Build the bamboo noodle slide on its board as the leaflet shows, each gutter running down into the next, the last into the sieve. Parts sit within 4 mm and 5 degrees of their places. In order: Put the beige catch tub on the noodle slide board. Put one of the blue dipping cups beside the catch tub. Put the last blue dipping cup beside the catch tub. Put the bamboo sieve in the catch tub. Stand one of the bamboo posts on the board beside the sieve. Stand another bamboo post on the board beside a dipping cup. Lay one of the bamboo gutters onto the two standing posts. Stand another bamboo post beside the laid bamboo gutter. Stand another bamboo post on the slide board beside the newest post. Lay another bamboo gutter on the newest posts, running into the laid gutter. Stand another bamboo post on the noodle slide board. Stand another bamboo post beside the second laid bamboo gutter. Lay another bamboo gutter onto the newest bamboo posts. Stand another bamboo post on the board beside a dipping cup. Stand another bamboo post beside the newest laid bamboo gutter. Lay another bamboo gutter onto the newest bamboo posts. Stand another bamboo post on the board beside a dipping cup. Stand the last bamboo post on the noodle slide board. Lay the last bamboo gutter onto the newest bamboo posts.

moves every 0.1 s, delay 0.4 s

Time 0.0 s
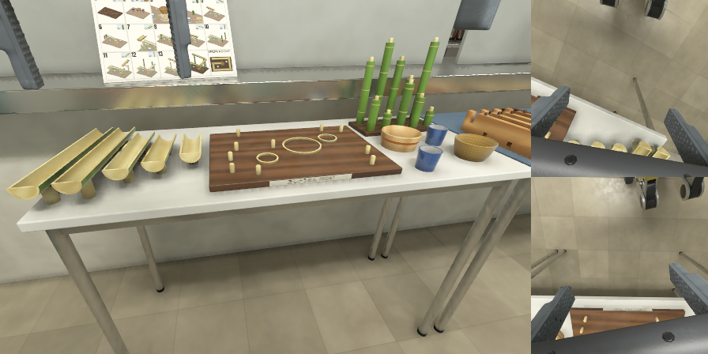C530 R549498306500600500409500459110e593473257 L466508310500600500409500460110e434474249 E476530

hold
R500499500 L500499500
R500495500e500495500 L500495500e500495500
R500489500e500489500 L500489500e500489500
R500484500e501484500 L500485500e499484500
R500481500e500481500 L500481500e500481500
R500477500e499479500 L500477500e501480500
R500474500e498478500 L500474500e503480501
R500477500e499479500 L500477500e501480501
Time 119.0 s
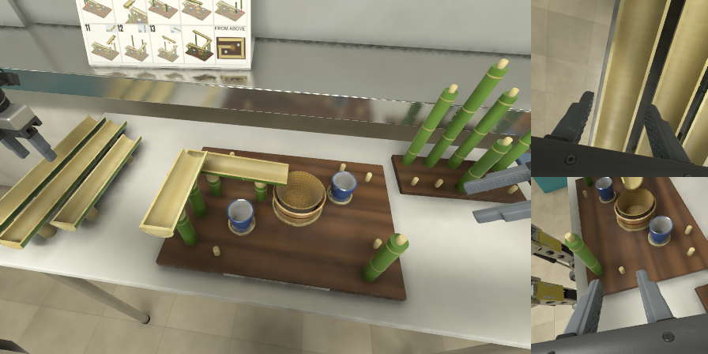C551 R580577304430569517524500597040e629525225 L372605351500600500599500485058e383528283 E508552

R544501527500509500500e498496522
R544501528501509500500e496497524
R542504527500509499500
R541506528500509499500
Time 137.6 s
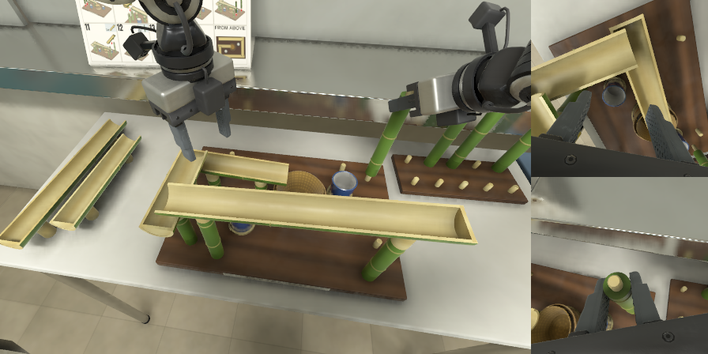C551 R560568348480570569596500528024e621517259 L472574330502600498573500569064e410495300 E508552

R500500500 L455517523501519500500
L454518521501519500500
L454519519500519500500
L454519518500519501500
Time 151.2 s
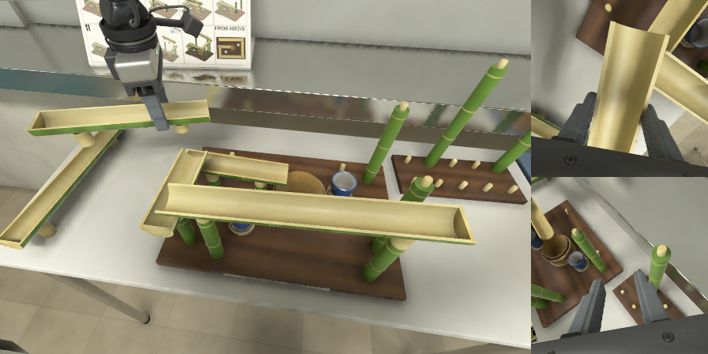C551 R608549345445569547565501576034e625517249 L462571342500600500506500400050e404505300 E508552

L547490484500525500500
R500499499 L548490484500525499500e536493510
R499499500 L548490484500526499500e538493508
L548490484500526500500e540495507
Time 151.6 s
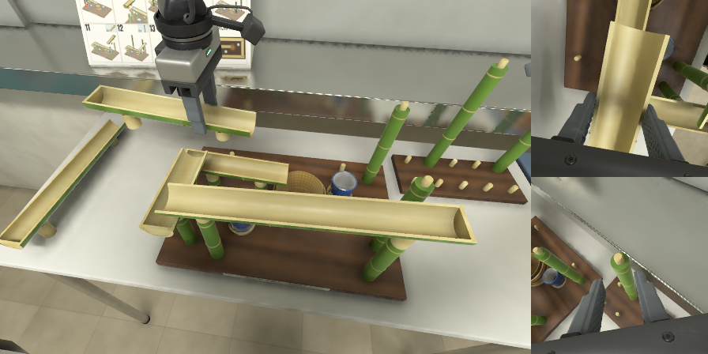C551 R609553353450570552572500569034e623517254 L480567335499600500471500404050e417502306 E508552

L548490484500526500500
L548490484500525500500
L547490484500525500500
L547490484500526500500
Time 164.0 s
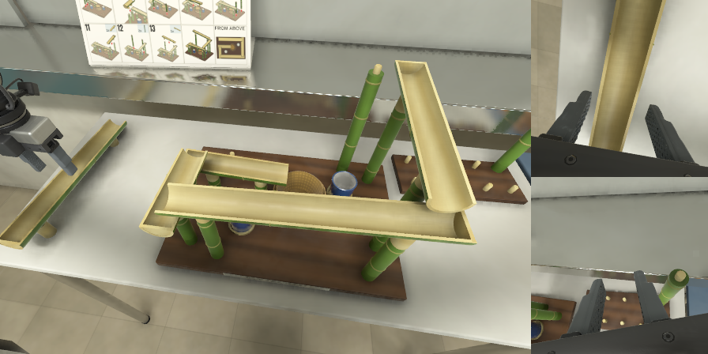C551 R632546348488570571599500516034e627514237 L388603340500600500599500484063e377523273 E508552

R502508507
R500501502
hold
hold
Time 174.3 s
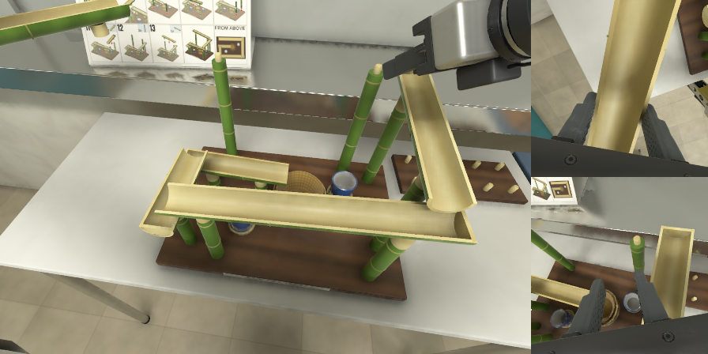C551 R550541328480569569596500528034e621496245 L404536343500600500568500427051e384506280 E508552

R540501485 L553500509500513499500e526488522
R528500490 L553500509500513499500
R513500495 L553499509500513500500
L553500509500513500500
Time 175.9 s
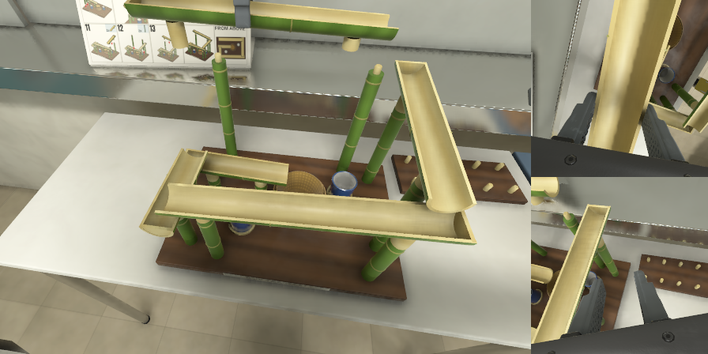C551 R582541315480569569596500528034e629524219 L498536357500600499492499400051e449497310 E508552

hold
L500500500
L500501500
L500503500500501500500
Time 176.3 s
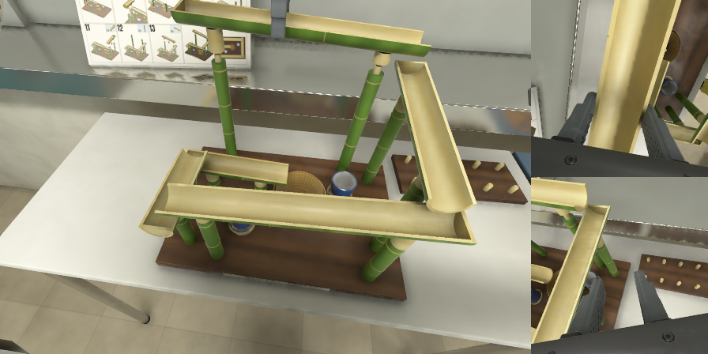C551 R582541315480569569596500528034e629524218 L506540359500600500485500401051e454499310 E508552

L500505500
L500507500
L500508499
L500508499
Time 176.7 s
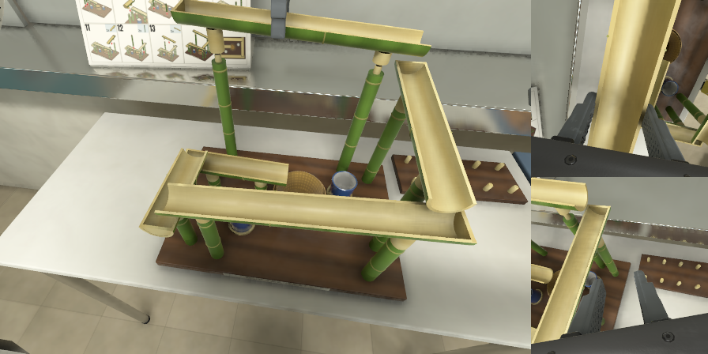C551 R582541315480569569596500528034e629524218 L506540359500600500485500401051e454500311 E508552

L500506500
L500504500
L500503500
L500502500
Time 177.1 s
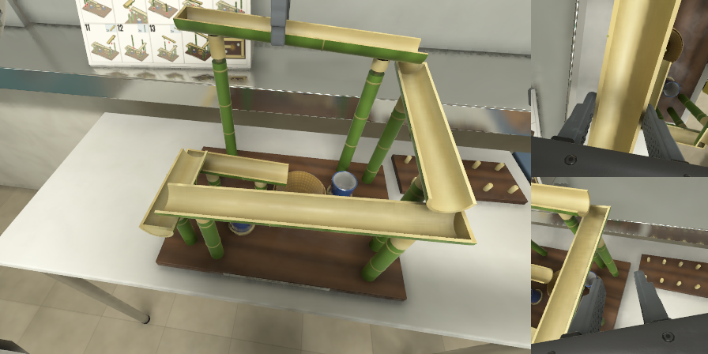C551 R582541315480569569596500528034e629524218 L506544358500600500484500401051e453501311 E508552

hold
hold
L500502500500500500513
hold
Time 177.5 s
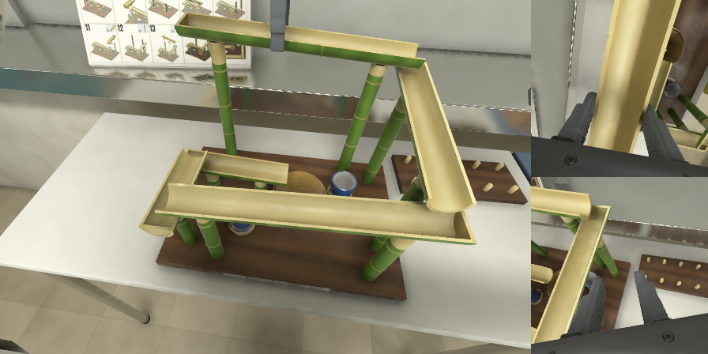C551 R582541315480569569596500528034e629524219 L506545359500600500485500401051e452501311 E508552

hold
hold
L500498500
L500495500
L501489500
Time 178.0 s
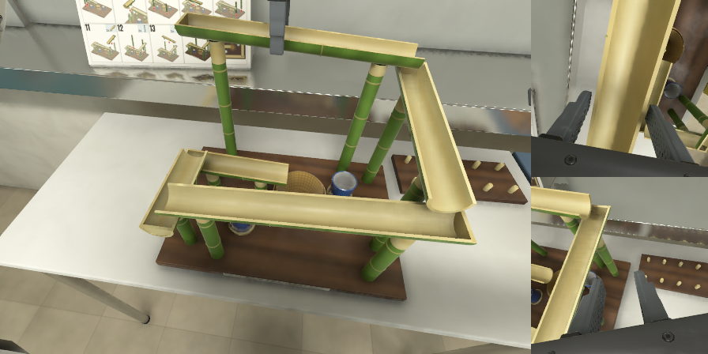C551 R582541315480569569596500528034e629524218 L506545359500600500485500401064e452502311 E508552

L501482500
L498474495
L492469485
L487469475
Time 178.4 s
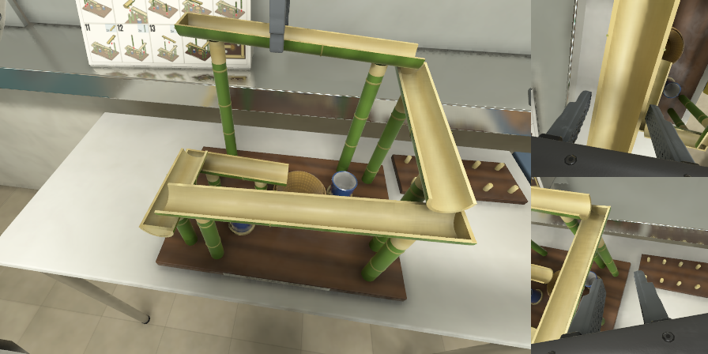C551 R582541315480569569596500528034e629524218 L506543359500600500485500401064e453501311 E508552

L483473466
L481478461
L480480459e464485489
L481483461e469486488
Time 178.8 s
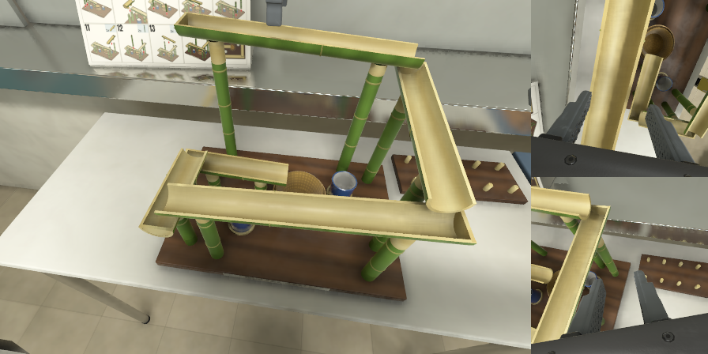C551 R582541315480569569596500528034e629524219 L503531352500600500485500401064e448494309 E508552

L483486466e474485486
L488491476e483486487
L495496489
R501500500
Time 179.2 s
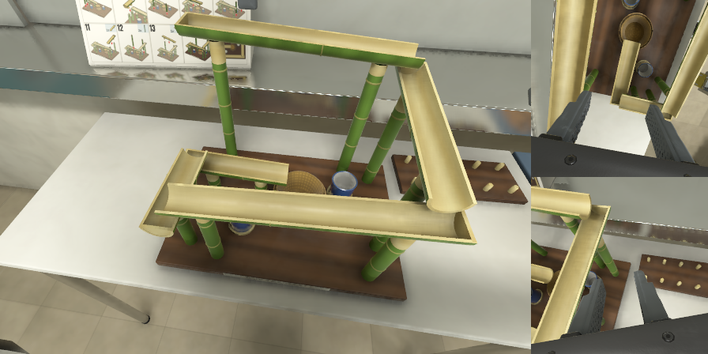C551 R582541315480569569596500528034e629524219 L495522335500600501485501401064e432487304 E508552

hold
hold
hold
hold
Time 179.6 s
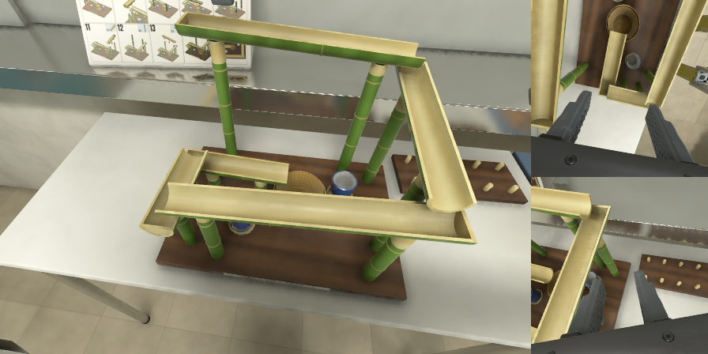C551 R582541315480569569596500528034e629524218 L491519329500600500485500401064e428484301 E508552

hold
hold
hold
hold
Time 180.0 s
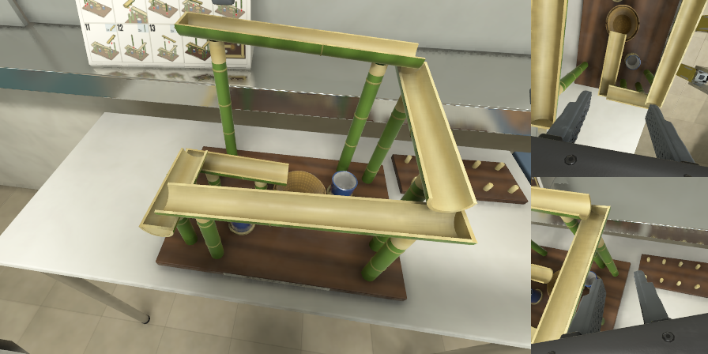C551 R582541315480569569596500528034e629524218 L491519329500600500485500401064e428484301 E508552

hold
hold
hold
hold
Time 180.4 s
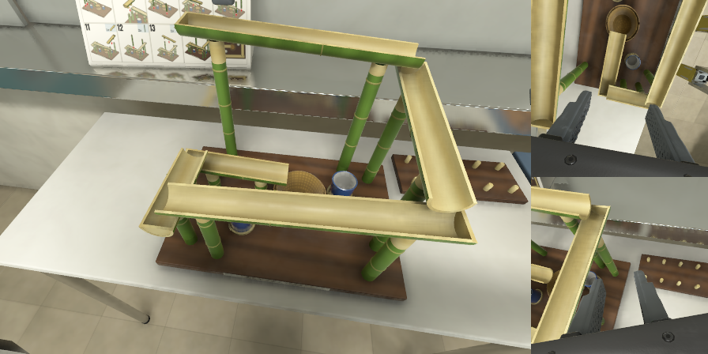C551 R582541315480569569596500528034e629524218 L491519329500600500485500401064e428484301 E508552

done
